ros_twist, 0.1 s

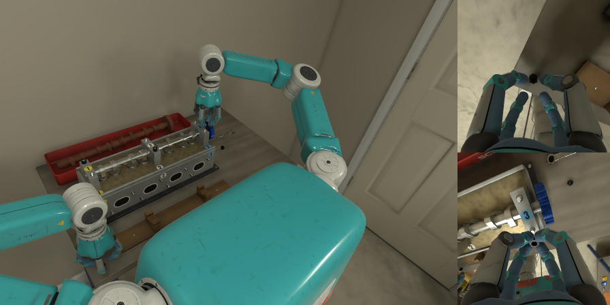R 464 -226 191, 0 0 -100, -91 -41 0, 10, tips 0 -9 123, 11 0 123, 0 14 122, -12 0 123. L 302 222 34, 0 0 -100, 95 -31 0, 27, tips 0 20 123, 20 0 123, 0 -21 123, -21 0 123. Base. Camera -132 300 732, 52 -57 -64, -66 -74 12

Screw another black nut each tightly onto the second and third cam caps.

right_twist: {linear: {x: 0.000, y: 0.000, z: 0.000}, angular: {x: 0.00, y: 0.00, z: 0.00}}
right_gripper: {position: 0.000}
right_thumb: {thumb_x: 0.000, thumb_y: 0.000, thumb_z: 0.000}
right_index: {index_x: 0.000, index_y: 0.000, index_z: 0.000}
right_middle: {middle_x: 0.000, middle_y: 0.000, middle_z: 0.000}
right_ring: {ring_x: 0.000, ring_y: 0.000, ring_z: 0.000}
left_twist: {linear: {x: -0.001, y: 0.004, z: -0.054}, angular: {x: 0.00, y: 0.00, z: 0.12}}
left_gripper: {position: 0.018}
left_thumb: {thumb_x: 0.000, thumb_y: 0.000, thumb_z: 0.000}
left_index: {index_x: 0.000, index_y: 0.000, index_z: 0.000}
left_middle: {middle_x: 0.000, middle_y: 0.000, middle_z: 0.000}
left_ring: {ring_x: 0.000, ring_y: 0.000, ring_z: 0.000}
cmd_vel: {linear: {x: 0.000, y: 0.000}, angular: {z: 0.00}}
